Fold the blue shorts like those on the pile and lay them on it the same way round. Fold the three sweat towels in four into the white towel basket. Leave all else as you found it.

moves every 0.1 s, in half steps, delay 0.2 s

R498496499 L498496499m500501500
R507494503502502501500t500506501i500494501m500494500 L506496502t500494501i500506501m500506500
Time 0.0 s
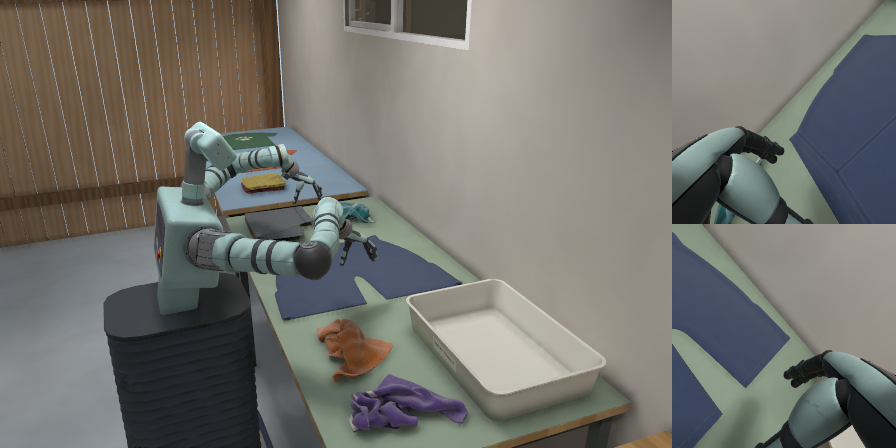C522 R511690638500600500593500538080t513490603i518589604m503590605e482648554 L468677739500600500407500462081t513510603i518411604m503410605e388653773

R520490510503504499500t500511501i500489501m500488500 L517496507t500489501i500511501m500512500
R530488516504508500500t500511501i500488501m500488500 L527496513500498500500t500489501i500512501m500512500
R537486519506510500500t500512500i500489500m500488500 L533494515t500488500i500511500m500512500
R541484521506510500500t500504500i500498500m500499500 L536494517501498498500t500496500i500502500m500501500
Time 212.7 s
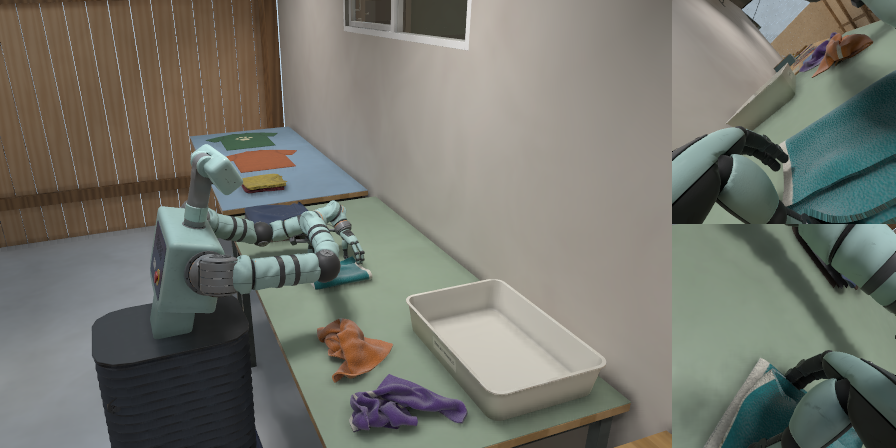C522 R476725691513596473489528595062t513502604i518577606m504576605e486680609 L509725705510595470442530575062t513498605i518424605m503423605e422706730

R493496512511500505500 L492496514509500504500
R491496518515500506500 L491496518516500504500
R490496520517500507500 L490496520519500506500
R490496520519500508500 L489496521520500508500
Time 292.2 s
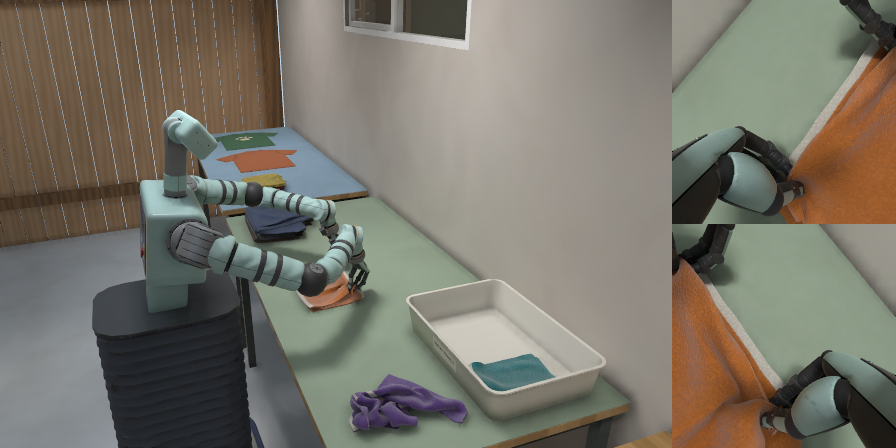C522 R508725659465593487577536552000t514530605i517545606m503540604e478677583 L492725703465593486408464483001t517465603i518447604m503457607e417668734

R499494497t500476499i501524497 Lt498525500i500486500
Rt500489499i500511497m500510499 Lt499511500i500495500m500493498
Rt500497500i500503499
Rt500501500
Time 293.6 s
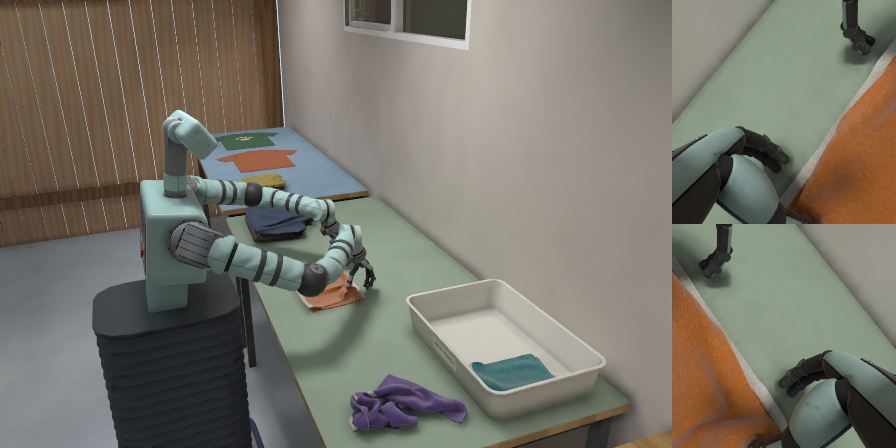C522 R513725661476597491581525553056t513505604i518574605m503574605e478677583 L496725705476597491405475482056t512495604i518426605m503426605e416668735

R515478506509500478500 L515476506508500475500
R507468503507500483500 L507468503505500483500
R502456501504500491500 L502458501504500491500
R499448497 L498448499
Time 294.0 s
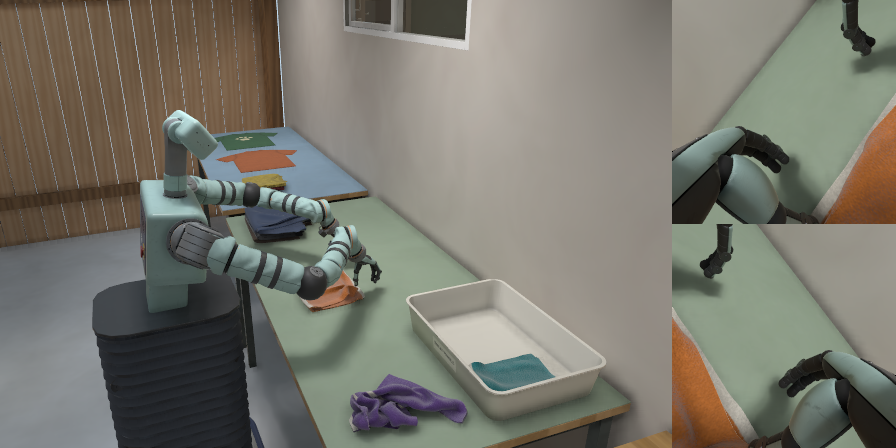C522 R518721663493600498584507554056t513505604i518574605m503574605e478678580 L502721707494600498402494480056t512495604i518426605m503426605e414669736

R496438498 L496438498
R496432498500500500500 L494432498
R496428498 L494428498
R494428498 L494428498
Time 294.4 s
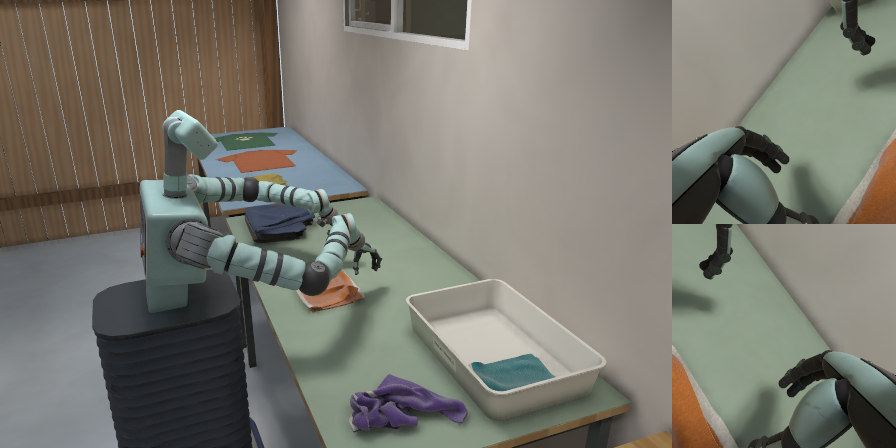C522 R519709663496600499584504554056t513505604i518574605m503574605e479674579 L502709707497600499402497480056t512495604i518426605m503426605e414665738

R494432498 L494432498
R494442498 L496442498
R496466498 L497466497
R498488499
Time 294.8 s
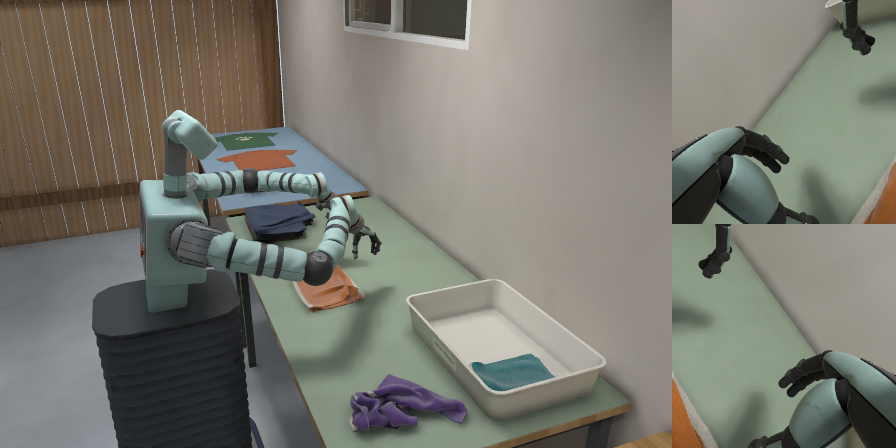C522 R518695663496600499584503554056t513505604i518574605m503574605e482667579 L501695707497600499402497480056t512495604i518426605m503426605e414657740

R498496499 L498496499
hold
hold
hold
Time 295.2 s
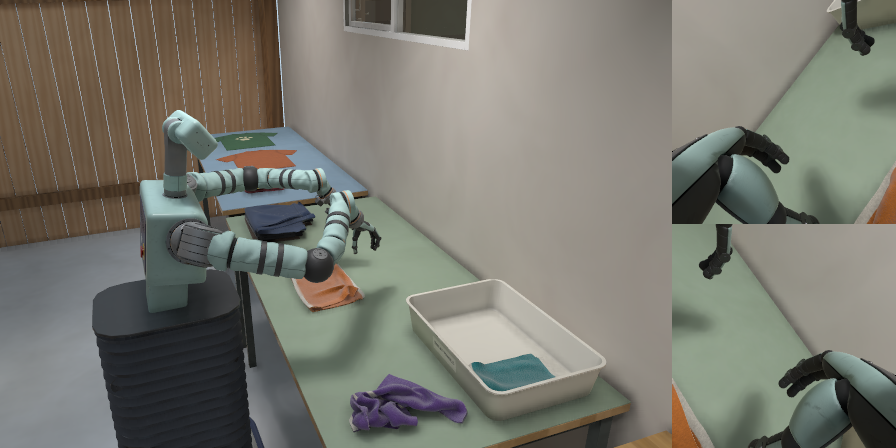C522 R518692663496600499584504554056t513505604i518574605m503574605e482664580 L501692707497600499402497480056t512495604i518426605m503426605e415655740

R497498497503494499500 L496498498
R495498496503488497500 L494502500499500502500
R496500494503486497500 L492504499
R496502494506486496500 L491504501501500503500
R496504494506484496500 L491504501
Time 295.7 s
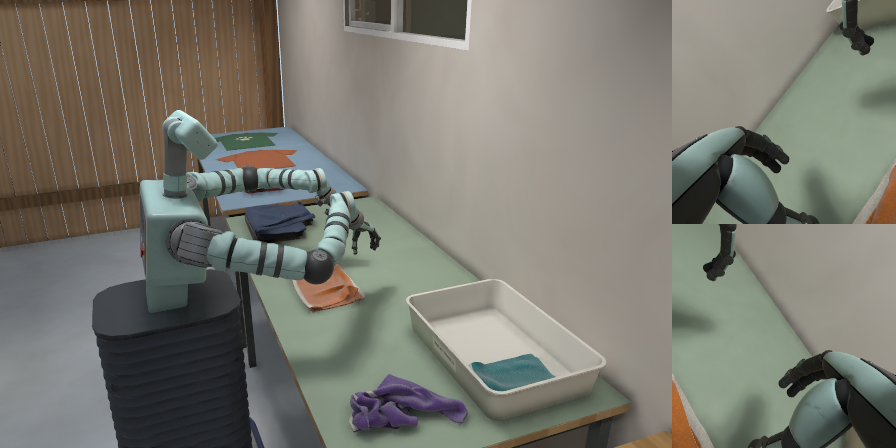C522 R517692663497600500581502558056t513505604i518574605m503574605e482665578 L500693707496600499402496480056t512495604i518426605m503426605e415655740

R496504494505482498500 L491504501499500502500
R493504495506480496500 L491506501499500502500
R493508495506480496500 L491508501499500502500
R494508493508478497500 L489510500500500504500
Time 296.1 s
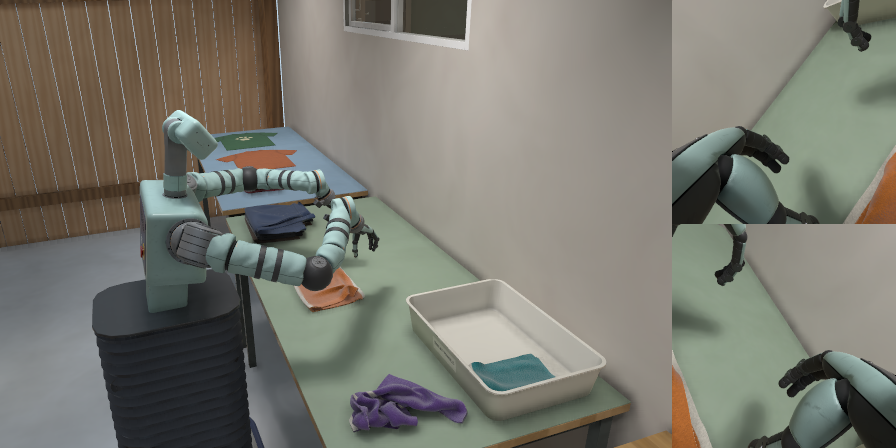C522 R517694662499600504573498568056t513505604i518574605m503574605e482668574 L499694707495600499402495480056t512495604i518426605m503426605e414656741

R494508493509478495500 L489510500
R493510495509478495500 L489512500499500502500
R491512494508476497500 L489514500498498504500
R491512494509474495500 L487514499
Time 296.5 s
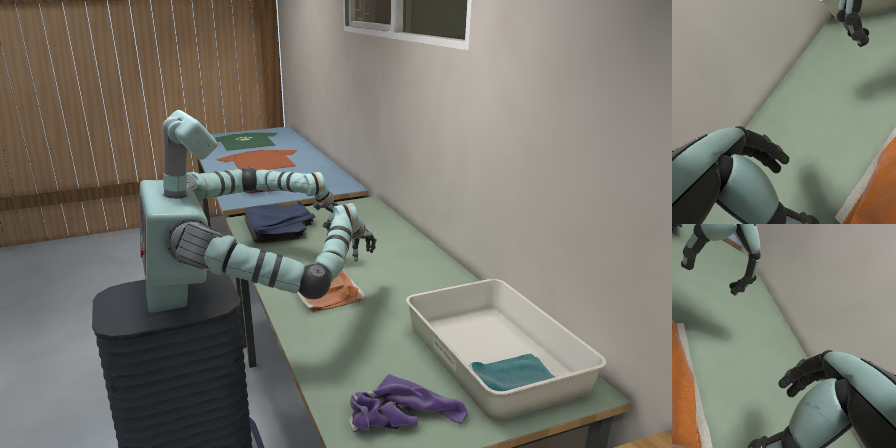C522 R516696661502600510561491579056t513505604i518574605m503574605e480672569 L497697708492600499402492480056t512495604i518426605m503426605e413657742

R491514494507474494500 L487514499498500504500
R491516494507474494500 L489516500
R491516494509474495500 L489518500501500503500
R491516494509474495500 L488518497500500504500
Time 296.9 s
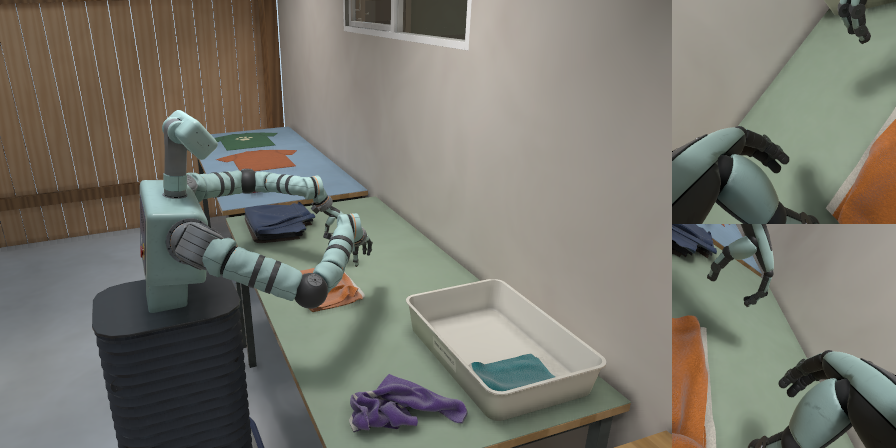C522 R515700660503599516544484588056t513505604i518574605m503574605e478676565 L495701708490599498403489480056t512495604i518426605m503426605e412658742

R491518494509474495500 L488520497
R491518496509474495500 L488520497498500504500
R489518495509474495500 L488520497
R490518494509474495500 L489520495500498504500
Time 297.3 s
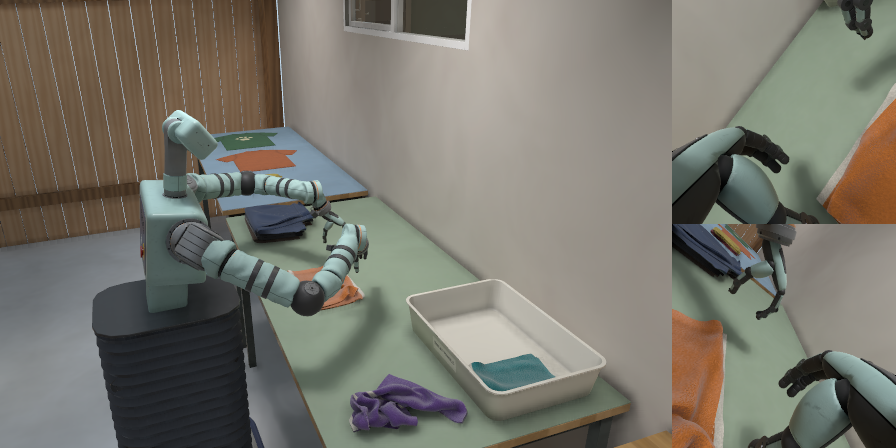C522 R514704659503597523525477594056t513505604i518574605m503574605e476680562 L493706708487599498403487480056t512495604i518426605m503426605e411660742

R490520494508474497500 L489520495
R491522496507474499500 L491522496499500502500
R487524499506474500500 L491526496498500504500
R487526501506476500500 L490528498
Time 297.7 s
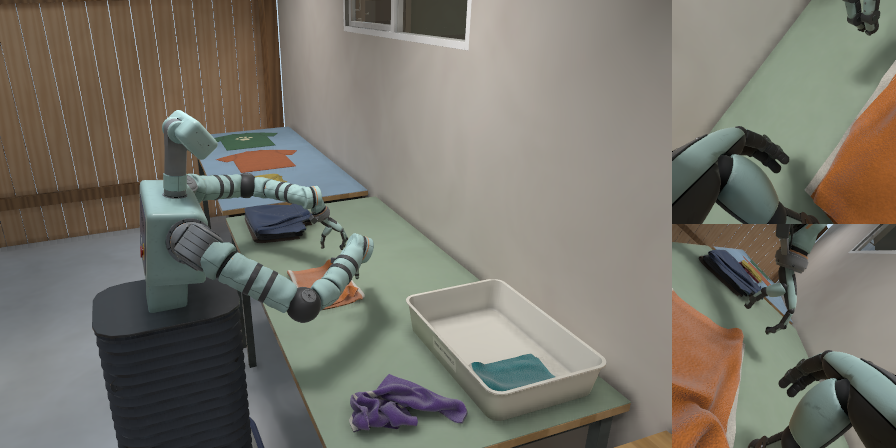C522 R512709658501596530505470595056t513505604i518574605m503574605e474684562 L490711707484599497404484479056t512495604i518426605m503426605e410663742

R487528501506476500500 L490528498498500504500
R487526501504478500500 L489526495
R488524502504480500500 L489524495501500503500
R490520503504482502500 L487520495501500503500
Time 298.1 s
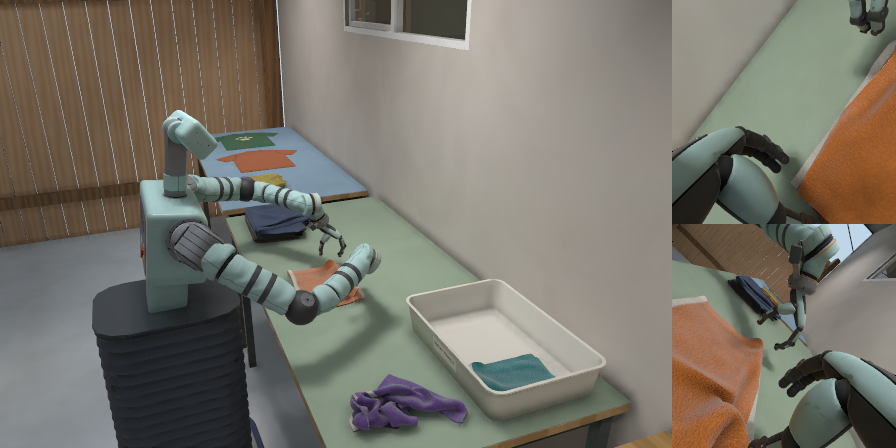C522 R509715659495594534486465593056t513505604i518574605m503574605e472688566 L489718706482598496404481479056t512495604i518426605m503426605e410666742

R490518503502486501500 L487516495499500502500
R492516503 L485512494
R492514503500498500500 L483510493
R492510503 L481510492
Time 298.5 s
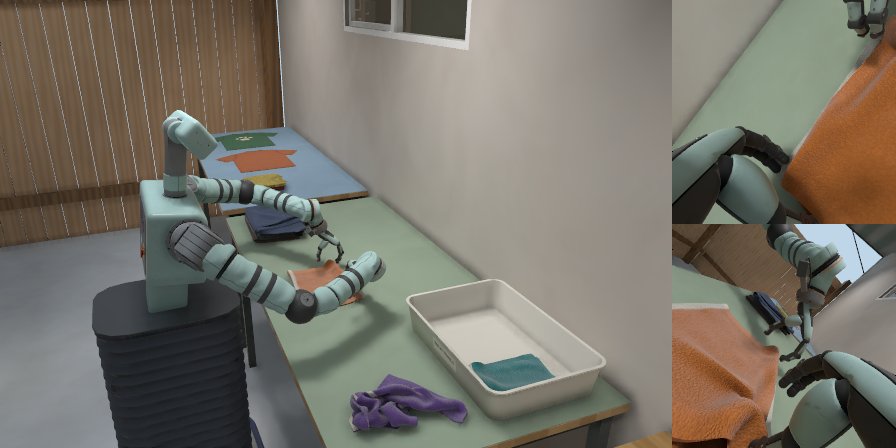C522 R507721659489593536474463589056t513505604i518574605m503574605e471690570 L486723705480598496404480479056t512495604i518426605m503426605e409669741

R492508503 L483508493
R494508504 L483506493
R496506505 L485504494
R497502501 L491500496
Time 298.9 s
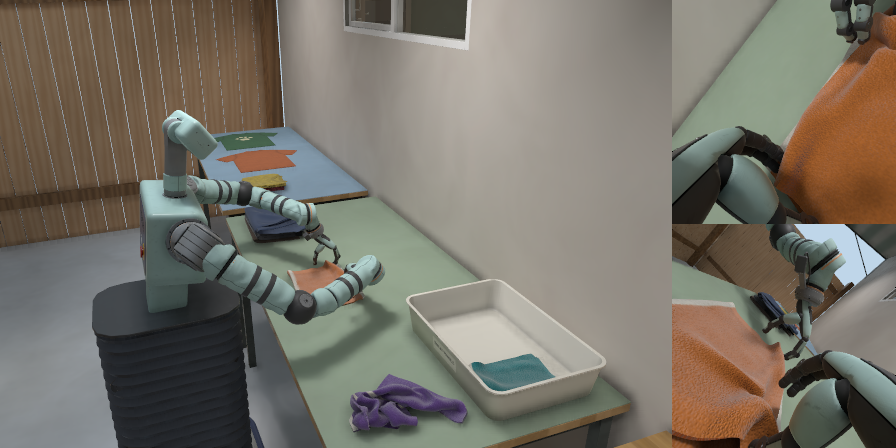C522 R506724660489593536473463589056t513505604i518574605m503574605e470691571 L483726704480598496404480479056t512495604i518426605m503426605e407670742

hold
hold
hold
hold
R501498498 L502498501
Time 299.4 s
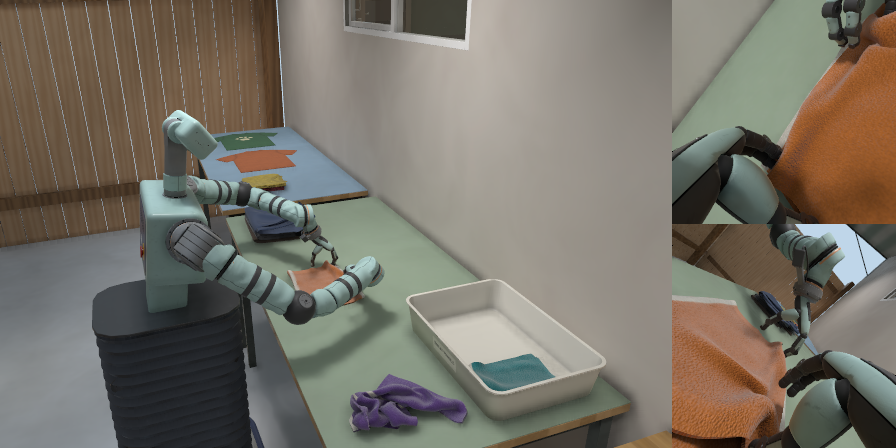C522 R505725661489593536473463589056t513505604i518574605m503574605e470692572 L481727703480598496404479479056t512495604i518426605m503426605e406671742

R505500498 L504498502
R510498497 L506498502
R512498496t499499500 L509498504i500500501
R513498494 L511498505
R513496494 L511498505
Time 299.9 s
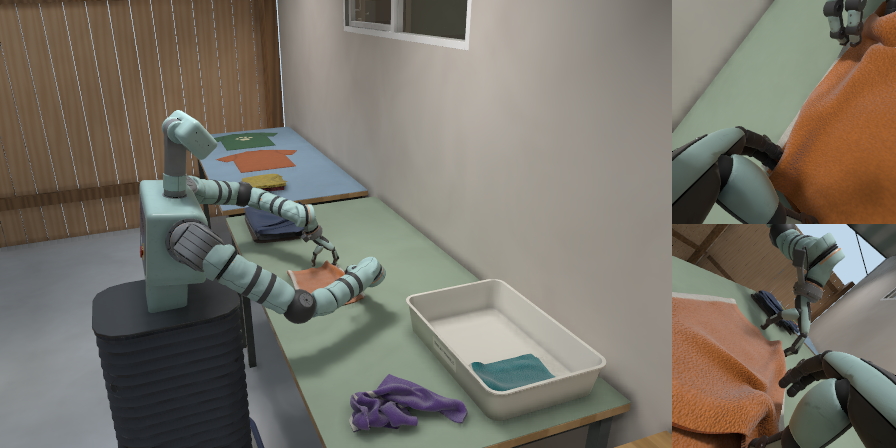C522 R507725661489593536473463589056t513505604i518574605m503574605e470691573 L482727704480598496404479480056t512495604i518426605m503426605e407671742

R515496495t499498500 L511498505
R517498496 L511498505
R515498495 L510498506
R515496495 L510496506i499499499
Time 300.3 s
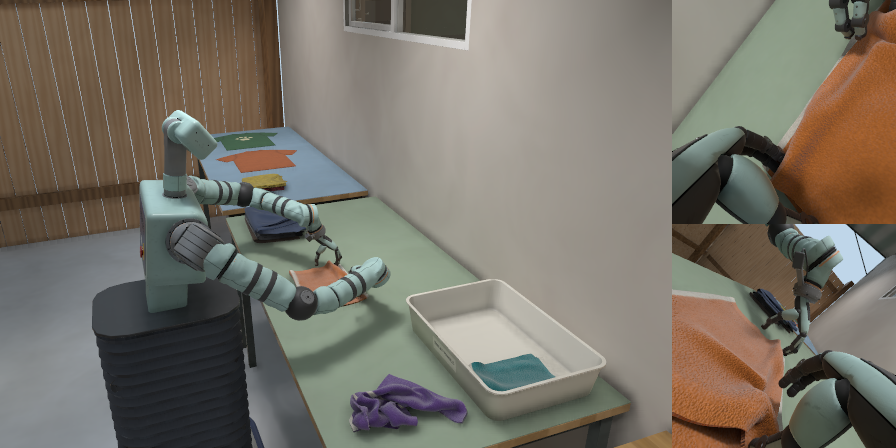C522 R510725660489593536473463589056t513506604i518574605m503574605e471690575 L485727705480598496404479480056t512495604i518427606m503426605e408671741

R514496497501500498500 L509496504i499498499
R512496496t499500500 L509498504
R510496496t500501500 L507498503
R508496497 L505496504i500498500
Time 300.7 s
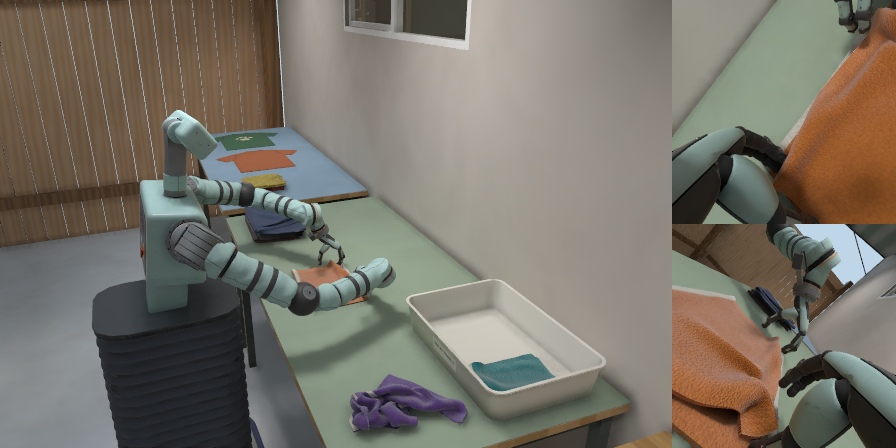C522 R514726659489593536473462589057t513504604i518574605m503574605e472688577 L488727706480598496404479479055t512495604i517428605m503426605e409671740

R503496499
hold
Rt500499500 L498498499i501499500
hold
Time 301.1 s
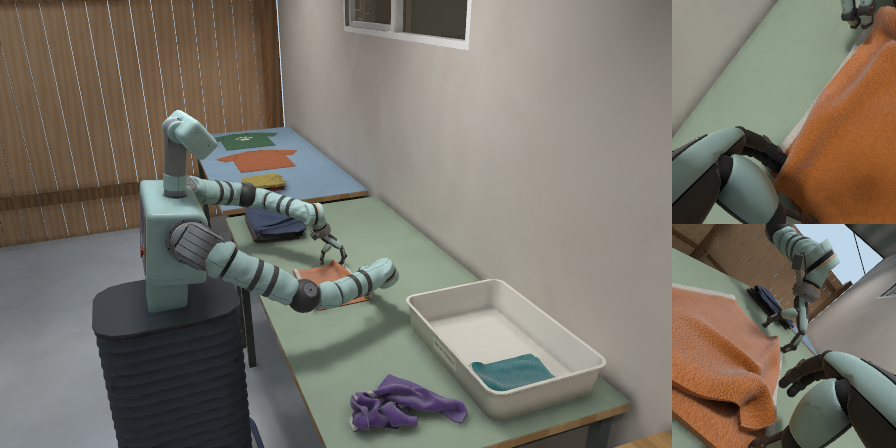C522 R517725659489593536473462589056t513505605i518574605m503574605e473687579 L489727707480598496404479479056t512495604i517426605m503426605e410671740

R498496499t500498500i500501500m500501500 L498496499t500503500i501496500m500498500
R498490499 L498490499
R498482499 L498484499i500496500
R496476498 L498478499
R496474498 L499476497i500501500
R499474497 L501474498
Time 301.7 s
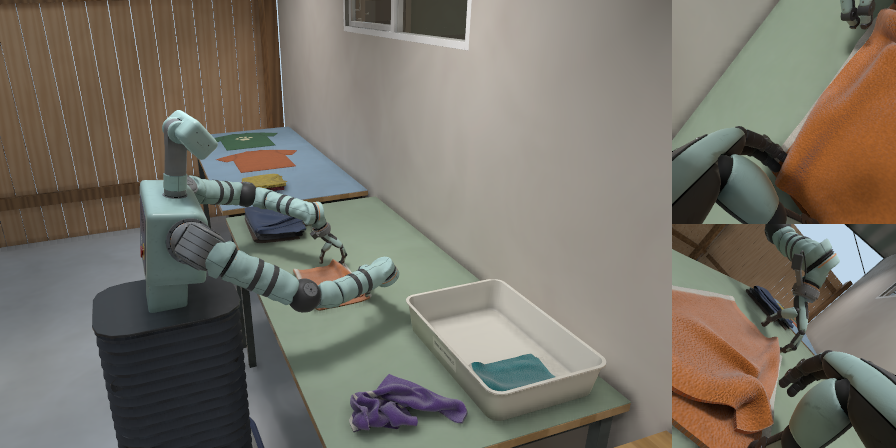C522 R517724659489593536473463589058t513504605i518575605m503575605e473686578 L489726707480598496404479479061t512497604i518422605m503424605e410670740

R498474499 L500472500
R496474498 L500474500
R496474498 L500474500500502500500
R496476498498502499500 L503472499501510498500
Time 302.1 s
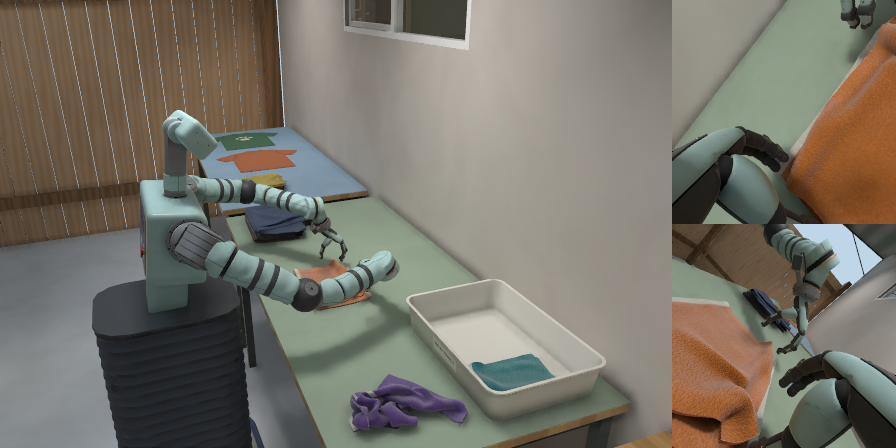C522 R517719659489593536473463589058t513504605i518575605m503575605e474685577 L490720707480598496404480479061t512498604i518423605m503424605e410667740

R493476495496502498500 L504472495499518497500
R486478488494502500500 L507472488500522496500
R477478482492504499500 L509472482500524496500
R471478475492504499500 L512472475498526495500
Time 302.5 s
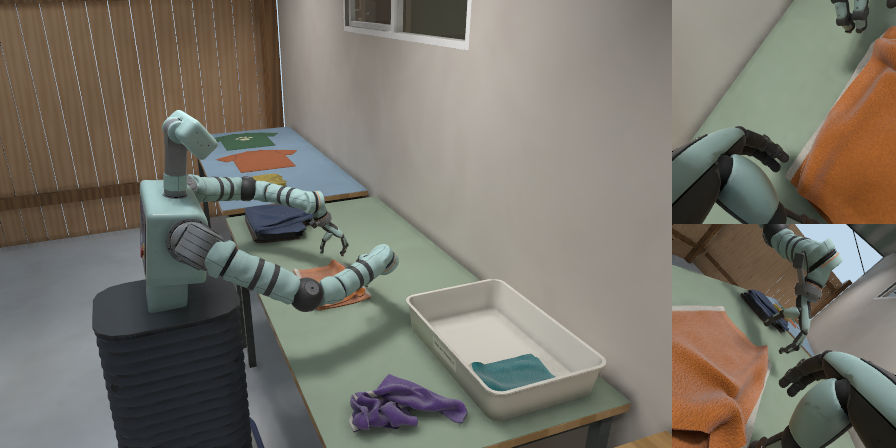C522 R516714658490593534473464590058t513504605i518575605m503575605e475684575 L491715707481598497403480487061t512498604i518423605m503424605e411665741

R469478470494504500500 L516470470499528493500
R465480469494504500500 L521470465500528494500
R459484468492502499500 L522474461500528496500
R458486470492502499500 L521478459498530495500
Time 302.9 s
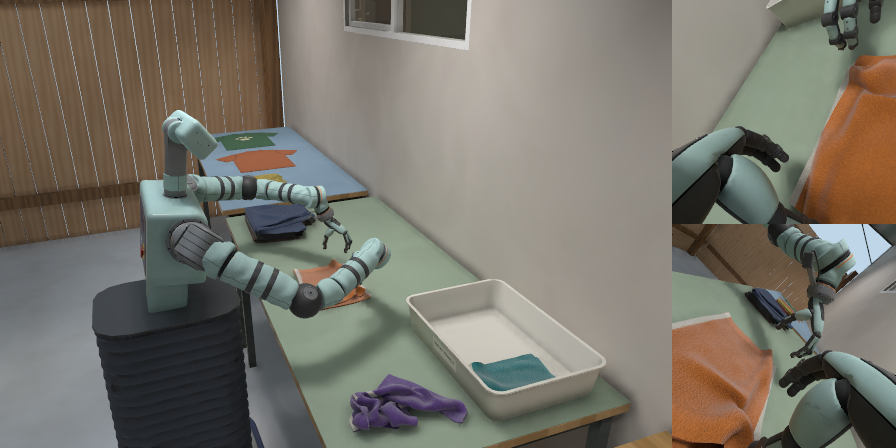C522 R511710653493595529476470592058t513504605i518575605m503575605e475683565 L494709702485599500401485507061t512498604i518423605m503424605e413664740

R459486473492504499500 L522482457499530493500
R462490476492504499500 L519486458499528493500
R466492482492504499500 L517490457498526495500
R468496487494504500500 L515494457500526496500
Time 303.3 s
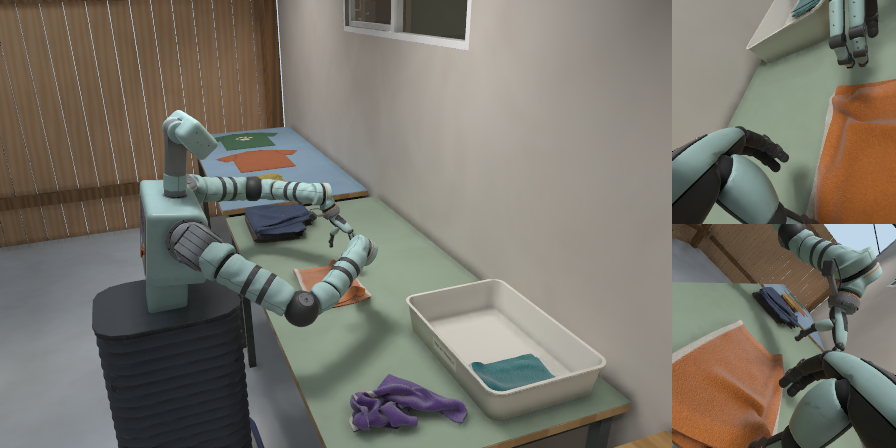C522 R502707646495597523479476595058t513504605i518575605m503575605e473682554 L500705693489599503405489529061t512498604i518423605m503424605e418663735

R471498491494502500500 L515498457499524497500
R473498491494502500500 L516498455499522497500
R475498492494504500500 L516498455499522497500
R477500493494504500500 L516500455499522497500
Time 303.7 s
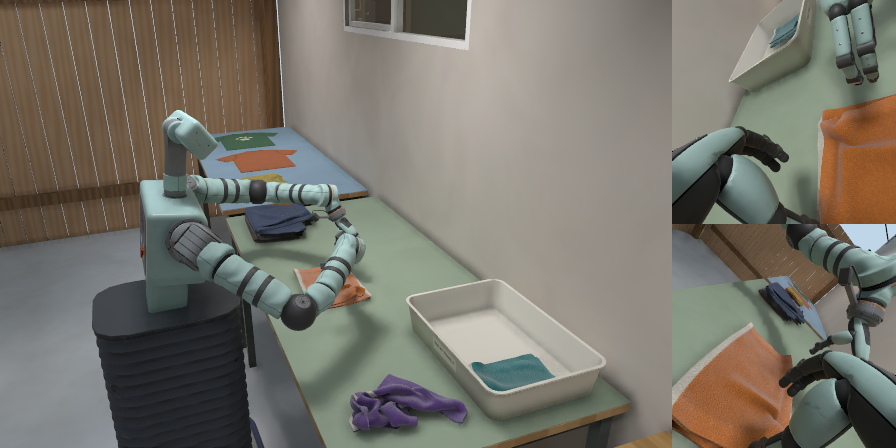C522 R496707643497598518481482596058t513504605i518575605m503575605e472681549 L504704683492600504412491548061t512498604i518423605m503424605e423664728

R477500493494502500500 L516500455499522497500
R479500494494502500500 L516500455499520497500
R481502494496504500500 L516502455498520499500
R481504494496504498500 L514502454498518499500
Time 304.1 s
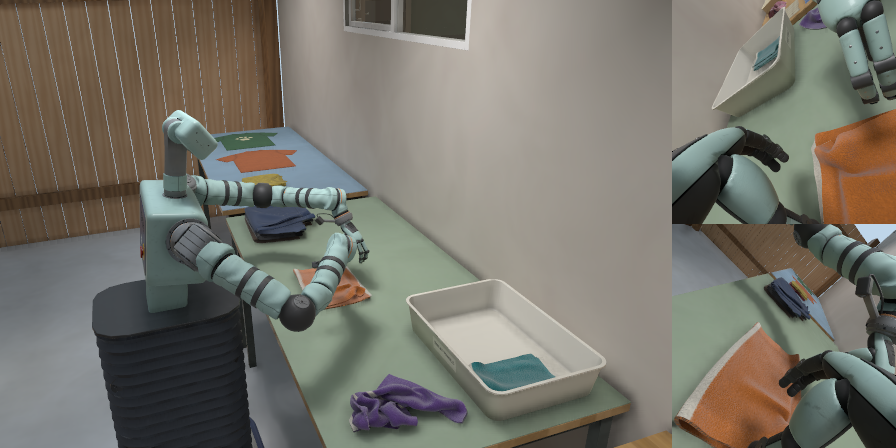C522 R491707641498599513484486598058t513504605i518575605m503575605e471680546 L509705673494600504422493562061t512498604i518423605m503424605e429665720

R483504495496502498500 L513504458499516497500
R484502496496502500500 L513504462499516497500
R486504498496502500500 L512504464499514497500
R487504499496502498500 L510504465499512497500
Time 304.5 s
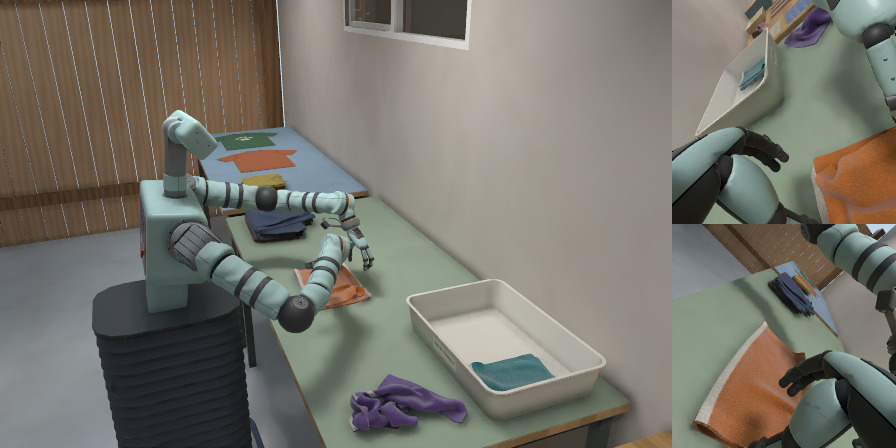C522 R487709639499599510486490599058t513504605i518575605m503575605e470679544 L513706663495600504432494573061t512498604i518423605m503424605e434665709

R488504497496502498500 L508504471499512497500
L502500484
hold
L495496502500500500500
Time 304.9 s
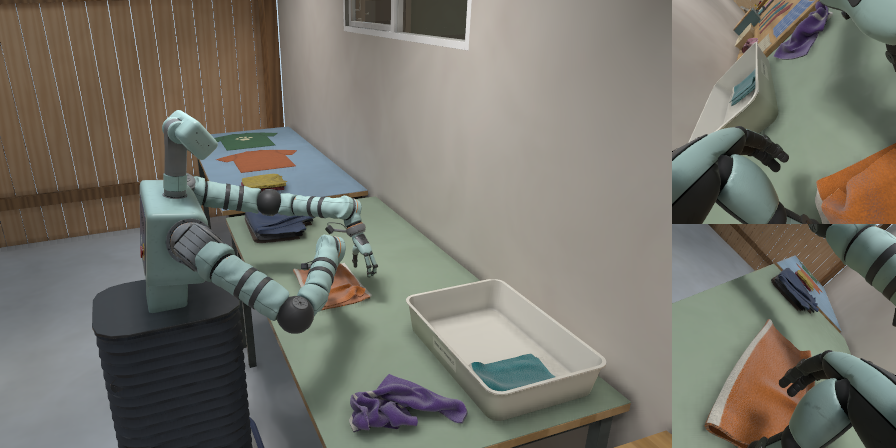C522 R485710638499600507488493599058t513504605i518575605m503575605e470679543 L516708655497600504440495580061t512498604i518423605m503424605e437664699

hold
hold
hold
R497496503 L497496503
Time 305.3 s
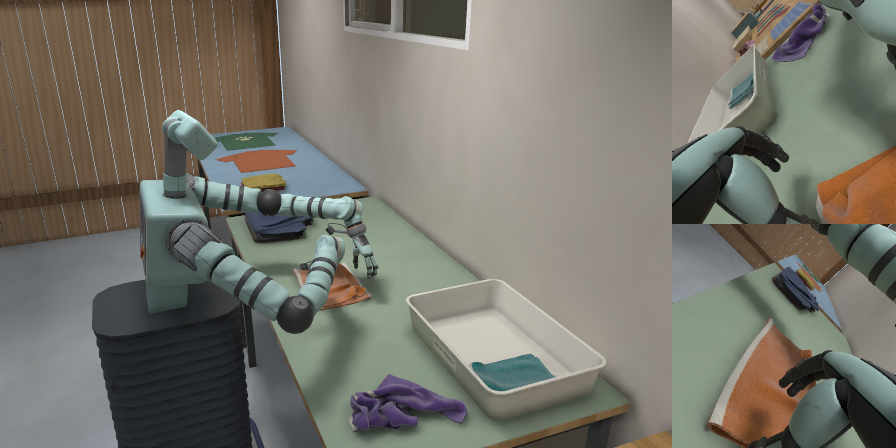C522 R485710638499600507488493599058t513504605i518575605m503575605e470679543 L516708655497600504440495580061t512498604i518423605m503424605e437664699

hold
L497496503
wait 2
R496504500 L491502496
R496512500 L485510490
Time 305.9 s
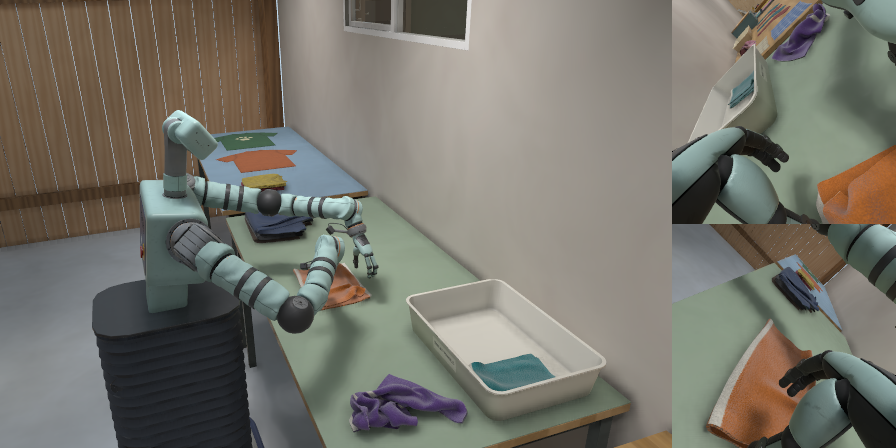C522 R485710638499600507488493599058t513504605i518575605m503575605e470679543 L517708655497600504440495580061t512498604i518423605m503424605e437664699

R494518498 L483516489
R493520497 L481520488
R494522498 L480524485502500501500
R494526498502500501500 L482526486
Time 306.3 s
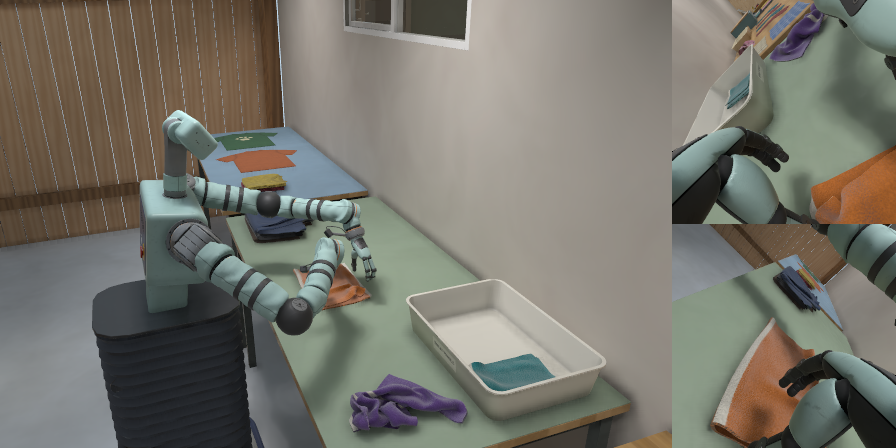C522 R484713638499600507488493599058t513504605i518575605m503575605e469681543 L515711653497600504440495580061t512498604i518423605m503424605e436666700

R496528498 L485528490
R496526500 L486530492
R495524502 L487530495e495510496
R497524501 L488530497
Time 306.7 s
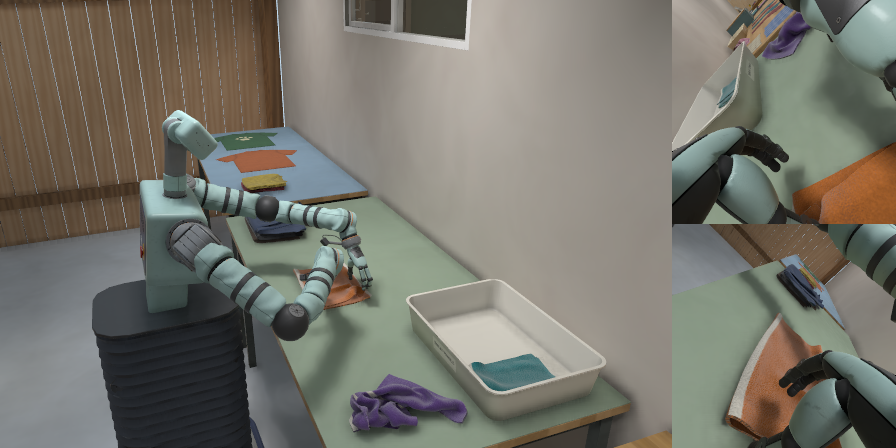C522 R484719637499600508488492599058t513504605i518575605m503575605e467684542 L512717650497600505440494580061t512498604i518423605m503424605e435670700

R498524499 L491528501
R497522501 L492526499
R497518501 L494522500
R497514501 L496518500
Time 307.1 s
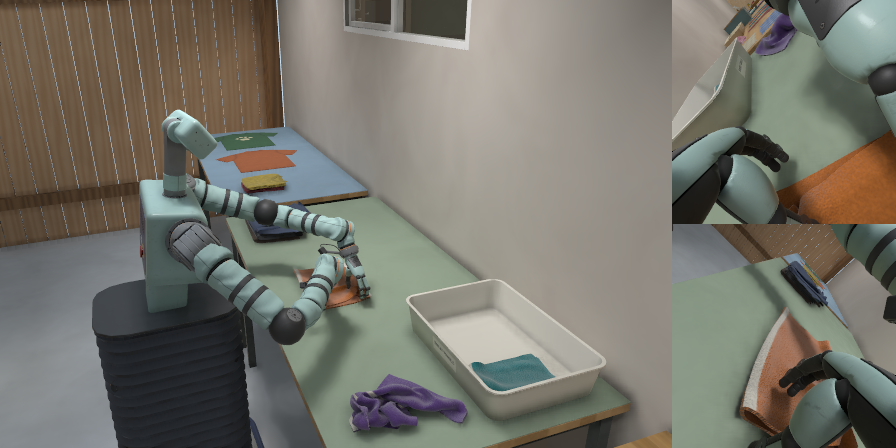C522 R483726637499600508488492599058t513504605i518575605m503575605e465687543 L510725649497600504440494580061t512498604i518423605m503424605e434673699

R497506501 L496510500
hold
hold
Lt501500500
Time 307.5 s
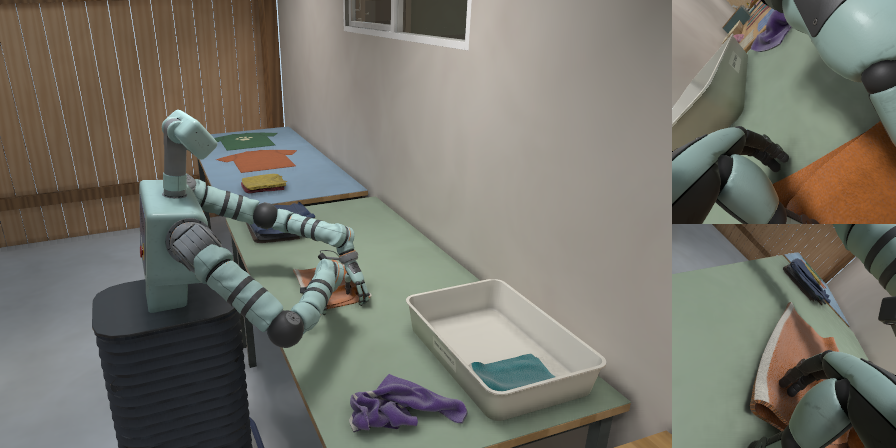C522 R484729638499600508488492599058t513504605i518575605m503575605e464689543 L509729649497600504440494580061t512498604i518423605m503424605e433676698

hold
R497502501 L497502501
R497506501 L497506501
Rm501501500 L497506503t501500500
Lm500499500
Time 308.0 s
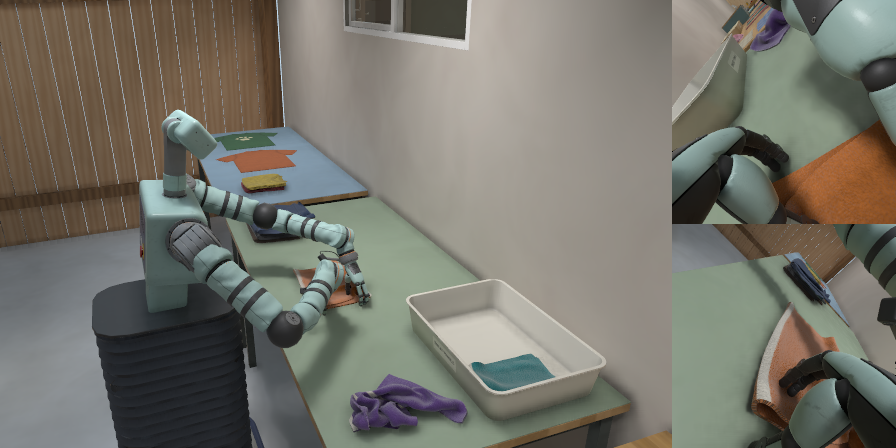C522 R483730638499600508488492599058t513504604i518575605m503575605e463689543 L509730649497600505440494580062t512498604i518423605m503424605e433676698

hold
L497502501t502500500i499500500
Lm501499501
Ri500501500 Li499501500
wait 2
Rt500505500i500495500m500495500 Lt501494500i500505500m500505500
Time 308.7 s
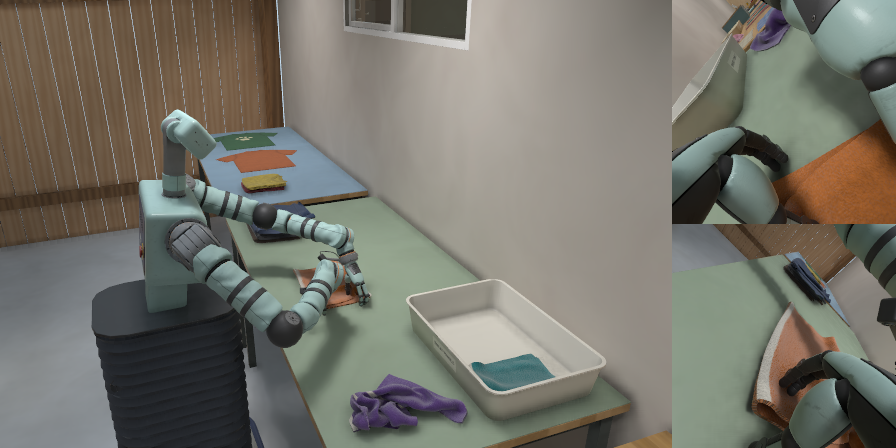C522 R483730638499600508488492599059t513504604i518575605m504575605e463689543 L509730649497600505440495580062t512498604i517424605m503424605e433676697

hold
Ri500494500 Lt500494500i501505500
Rt500505500i500494500m500495500 Lt500493500i501505500m500505500
R498502499t500505500m500495500 Li500505500m500505500
Rt500505500i500495500m500495500 Lt500493500i500505500m500505500
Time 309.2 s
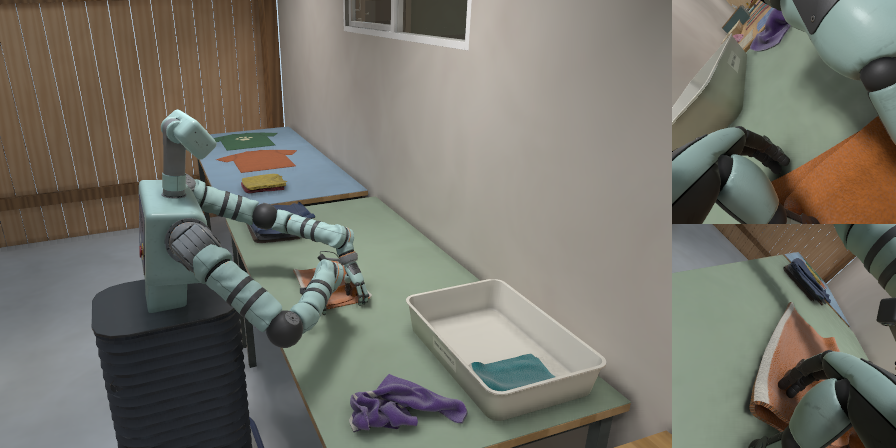C522 R483730638499600508488492599054t512505604i518572605m504572605e463690543 L509730649497600505440494580055t512496604i518428605m503428605e433676698

Rt500505500i500495500m500495500 Li500505500m500505500
Rt500505500i500495500m500495500 Li500505500m500505500
Rt500505500i500495500 Lt500494500i500505500m500505500
Rt500505500i500495500m500495500 Lt500493500i500505500m500505500
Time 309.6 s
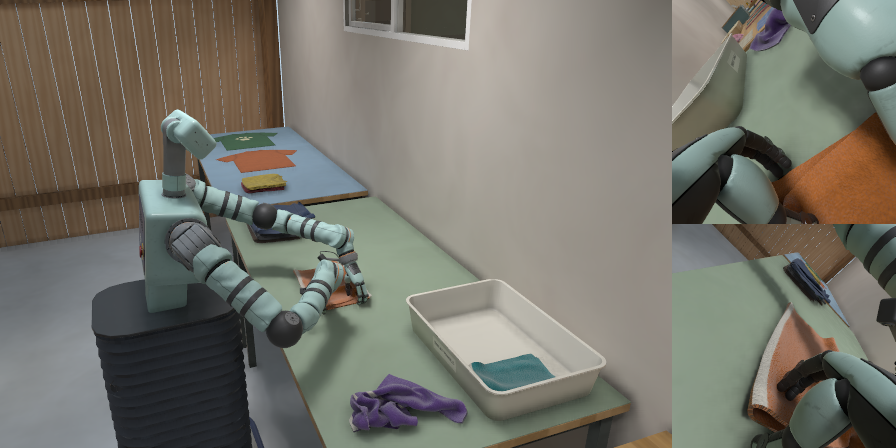C522 R483730638499600508488492599046t512510604i518568605m503568605e463690543 L509730649497600505440494580048t513493604i518433605m503433605e433676697

Rt500504500i500495500 L497504501i500505500m500505500
Rt500504500i500495500m500495500 Li500505500m500505500
Rt500504500i500495500m500495500 L497502501t500499500i500505500m500505500
Rt500504500i500495500 Li500505500m500505500
